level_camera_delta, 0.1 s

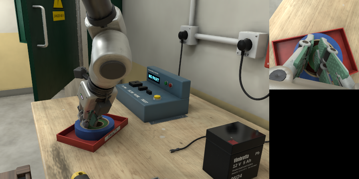R -129 293 621, -34 81 49, 82 0 57, 13. Camera 336, 0 31 95, 100 -1 0

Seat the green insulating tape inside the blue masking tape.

R500493500500500500515
